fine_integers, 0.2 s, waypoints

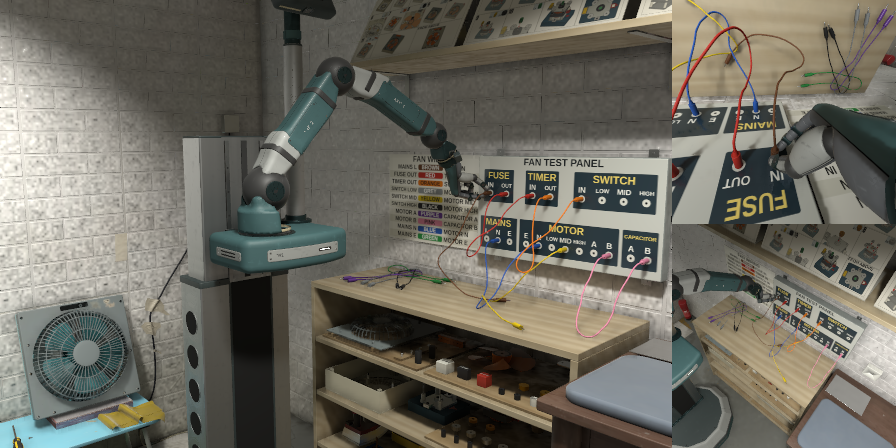R 194 678 305, 50 82 -30, -50 -1 -87, 3, tips 16 34 124, 16 60 126, 7 44 63. Base. Camera 1299 -799 457, -77 63 -14, 64 77 -1
19397,67757,30506,-16520,8837,-773,280,1634,3438,12381,1641,6034,12552,673,4403,6286,0,0,0

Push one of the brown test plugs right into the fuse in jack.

17960,65085,31411,-16509,8944,-798,2343,1583,1972,12431,1535,7551,12502,673,4302,6742,-2,0,-2
